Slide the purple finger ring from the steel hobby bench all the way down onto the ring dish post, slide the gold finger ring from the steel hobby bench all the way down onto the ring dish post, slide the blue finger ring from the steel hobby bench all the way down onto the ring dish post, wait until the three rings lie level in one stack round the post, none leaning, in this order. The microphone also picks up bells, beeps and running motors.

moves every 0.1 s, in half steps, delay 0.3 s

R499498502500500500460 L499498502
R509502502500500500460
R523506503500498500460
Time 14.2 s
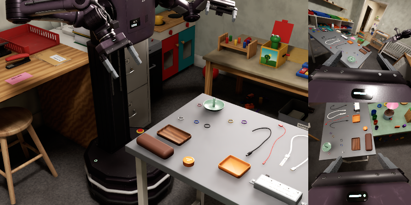C530 R476652572552577463435508424110e370609621 L571637672481517403404475515110e548668789

R544512503499498502500 L499500502
R567518503500496503460
R574522504500496503460
R560518502500498503464
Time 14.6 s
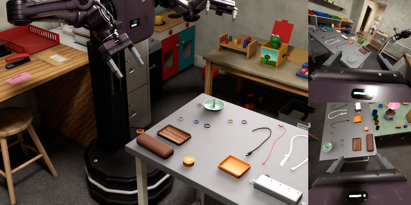C530 R481653572552577463436507424085e374611613 L570637672481517403404475515110e548668789

R547514502499498502500e574570441 Le501500498
R545512505499496502500e557530464 Le503500497
R549510506e559512466
R569520507499496502500e572510463
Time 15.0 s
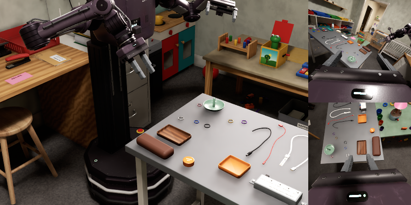C530 R496658572551579466438507422034e392628594 L571637671481517403404475515110e548669789

R590530506500494503500e593506462
R600532504500494503500e596496467
R599532506499494504500e591488474
R596532506499494502500e586482483
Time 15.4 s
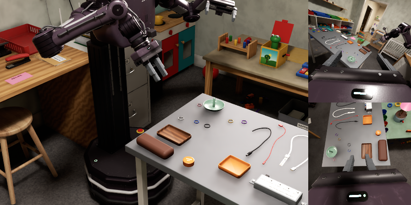C530 R511663573551579467440505420034e408630586 L570637672481517403404475515110e548669789

R596534506499494502500e587482488
R594536505499496502500
R596538506500496503500
R594542505500494503500
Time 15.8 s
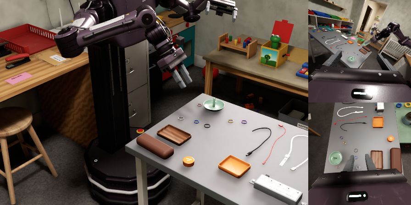C530 R534671574550581469444503417034e428627582 L571637672481517403404475515110e548669789

R594542505500494500500
R591544505502494501500
R590546504500494503500
R589552505499494502500
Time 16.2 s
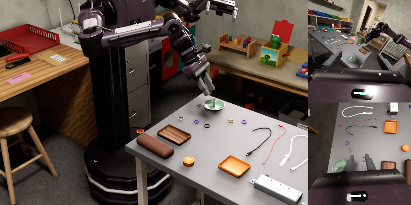C530 R556680574549582471447501415034e448629584 L571637672481517403404475515110e548669789

R586556505500494500500
R576558505502494501500
R564558503
R544546503501498498500
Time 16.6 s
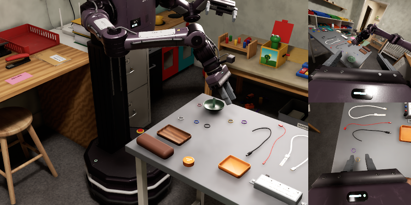C530 R574690575548583473451499413034e463631589 L571637672481517403404475515110e548669789

R522530502
R506514499
hold
R497500500
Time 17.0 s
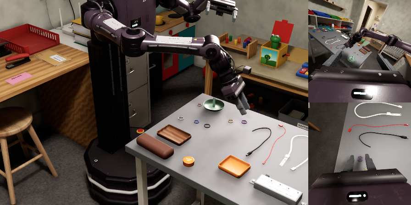C530 R587701576548584474453499412034e479635599 L571637672481517403404475515110e548669789

hold
R497500500500500500496
R497504500
R496508499
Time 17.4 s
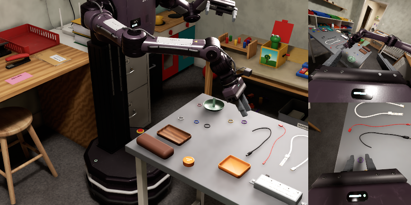C530 R587702576548584474453500412034e479636599 L571637672481517403404475515110e548669789

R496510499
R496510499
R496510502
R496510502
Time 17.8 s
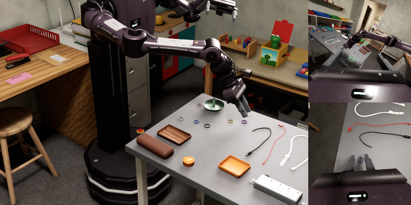C530 R587704575548584474453500412030e479636599 L571637672481517403404475515110e548669789

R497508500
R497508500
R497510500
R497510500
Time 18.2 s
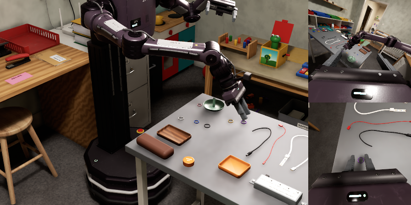C530 R587706575548584474453500412030e479638599 L571637672481517403404475515110e548669789

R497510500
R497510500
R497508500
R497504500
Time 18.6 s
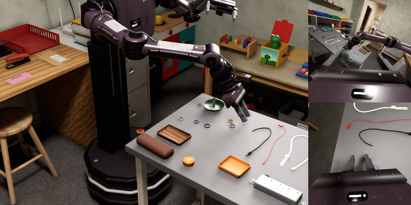C530 R587709575548584474453500412030e480639600 L571637672481517403404475515110e548669789

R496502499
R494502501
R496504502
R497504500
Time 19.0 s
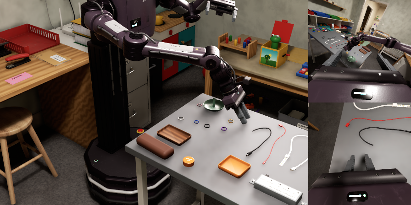C530 R587711575548584474453500412030e480640600 L571637672481517403404475515110e548669789

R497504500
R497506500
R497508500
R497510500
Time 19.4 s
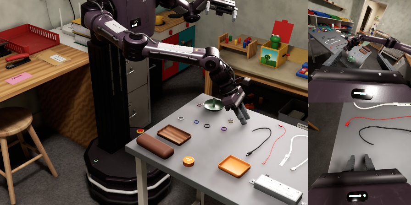C530 R587711575548584474453500412030e480640600 L571637672481517403404475515110e548669789

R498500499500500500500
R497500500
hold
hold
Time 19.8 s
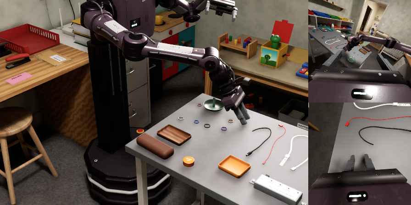C530 R587711575548584474453500411030e480640600 L571637672481517403404475515110e548669789

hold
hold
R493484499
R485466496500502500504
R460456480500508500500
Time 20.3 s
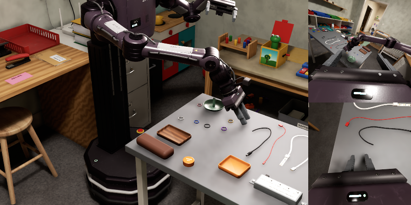C530 R587711575548584474453500412030e480640600 L571637672481517403404475515110e548669789

R433462466502512501500
R419484457502514501500
R419504457502514501500
R437514469502510501500
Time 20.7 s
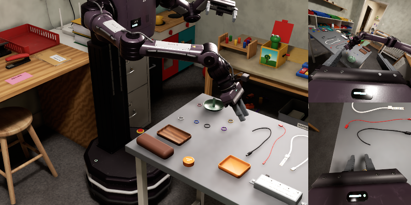C530 R581705573547584472450500413030e472637594 L571637672481517403404475515110e548669789

R463512482
R482506493500502500500
hold
hold
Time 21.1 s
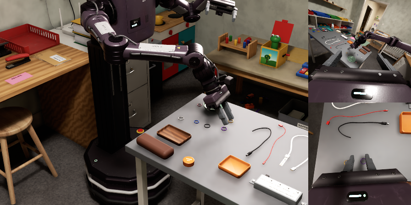C530 R567705565544584469443500418034e462638589 L570637672481517403404475515110e548669789

hold
hold
hold
R496496499
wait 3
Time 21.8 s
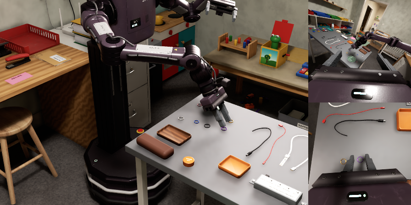C530 R565706564544584469442500418034e460638588 L571637672481517403404475515110e548669789

R497510500500500500496
R499522502
R499524502
R497520500
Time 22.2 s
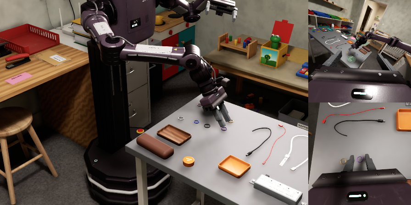C530 R565707564544584469442500418034e460639588 L571637672481517403404475515110e548669789

R497512500
R497506500
hold
hold
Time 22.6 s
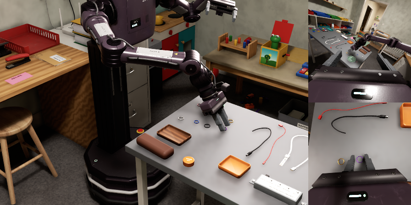C530 R565711564544585469442500418030e460641589 L571637672481517403404475515110e548669789

hold
hold
R497500500500500500497
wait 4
R497500500500500500497
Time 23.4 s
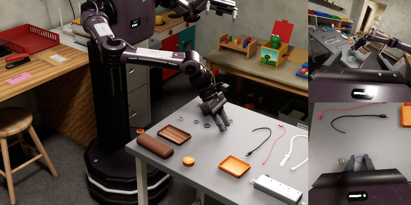C530 R565711564544584469442500418030e460641589 L571637672481517403404475515110e548669789

hold
R498500499500500500497
hold
R497500500500500500497
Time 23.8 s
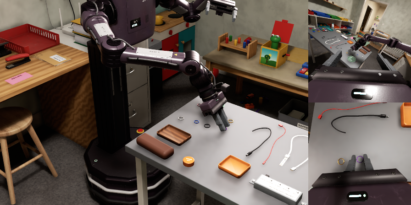C530 R565711564544584469442500418024e460641589 L571637672481517403404475515110e548669789

hold
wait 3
R496488502
R496474507500498500500
R497454526500494500500
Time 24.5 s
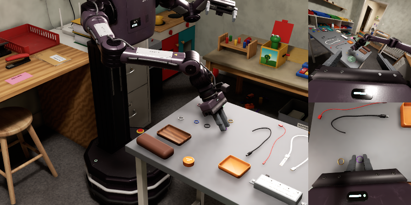C530 R565711564544584469442500418022e460641589 L571637672481517403404475515110e548669789

R494444549500490500500
R489448571500488500500
R487458585500486500500
R487470592500486500500
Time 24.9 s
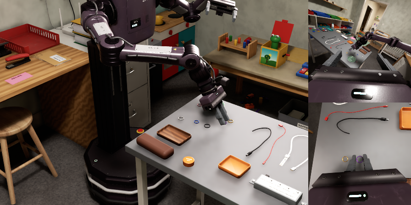C530 R565703570545584471446500416022e458638587 L571637672481517403404475515110e548669789

R487480595500486500500
R489488589500488500500
R490494579500490500500
R490500556502492501500
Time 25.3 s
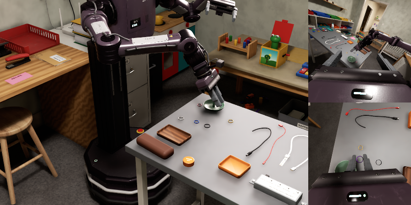C530 R562696587548584475454500411022e457636587 L571637672481517403404475515110e548669789

R492504535502494501500
R495502516
R496500505
hold
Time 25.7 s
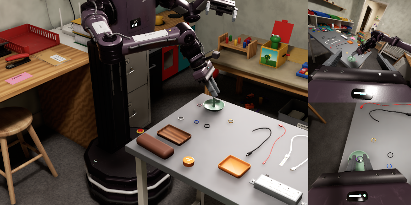C530 R561695602549584479460500408022e458637587 L571637672481517403404475515110e548669789

hold
R497514500
R497530500
R497544497
R497548497
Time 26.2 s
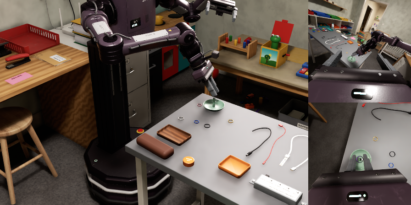C530 R561697604549585479461500408022e459638587 L571637672481517403404475515110e548669789

R497540500
R497528500
R497516500
R497508500500500500507
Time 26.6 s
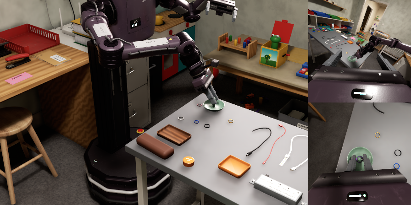C530 R560706604549585479461500408022e458641588 L571637672481517403404475515110e548669789

R497502500
hold
hold
hold
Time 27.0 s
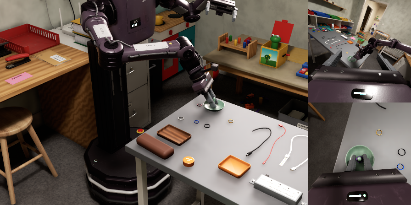C530 R561709604549585479461500408022e458643588 L571637672481517403404475515110e548669789

hold
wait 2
R497484500
R500466497
R507450482501502498500e507472498
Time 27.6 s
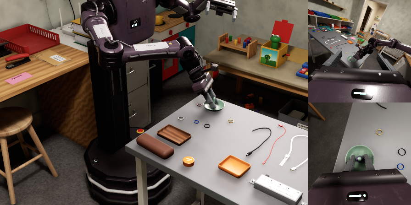C530 R560709604549585479461500408029e458643588 L571637672481517403404475515110e548669789

R518446463501504498504
R529474436500508500500
R540508419500510500500
R543524416498510499500
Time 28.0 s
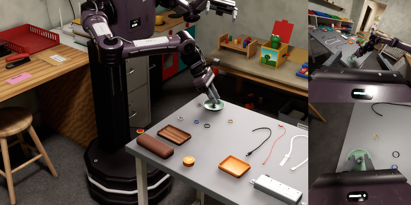C530 R563700599549584479460500409029e459638588 L571637672481517403404475515110e548669789

R536526424498510499500
R524518445498508499500
R514510467498504499500
R504504485500502500500
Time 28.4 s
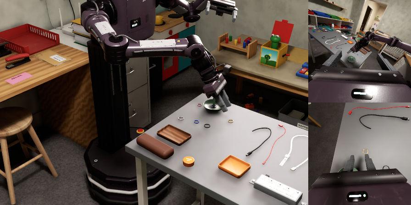C530 R571703584547585475454500411033e463638589 L571637672481517403404475515110e548669789

hold
hold
R497500500
R497502500498500499497
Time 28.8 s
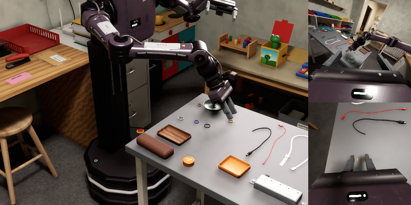C530 R574706577546585474451500413033e467639591 L571637672481517403404475515110e548669789

R497508500
R497516500
R497520500
R497518500
R497514500
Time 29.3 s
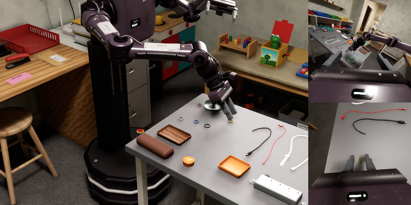C530 R574707577547584473451500413030e467640591 L571637672481517403404475515110e548669789

R497508500
hold
hold
R497502500500500500497
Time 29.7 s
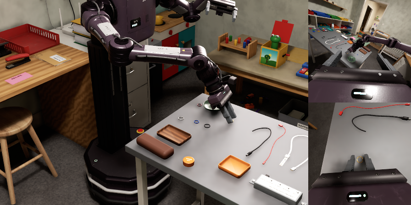C530 R574711577547584473451500413030e467641592 L571637672481517403404475515110e548669789

hold
hold
R498502499500500500497
hold
R497502497500500500497
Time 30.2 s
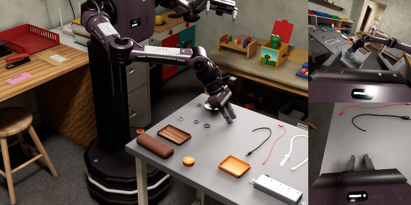C530 R574711577547584473451500413027e467641592 L571637672481517403404475515110e548669789

hold
R497500497500502500497
hold
R497500500500500500497
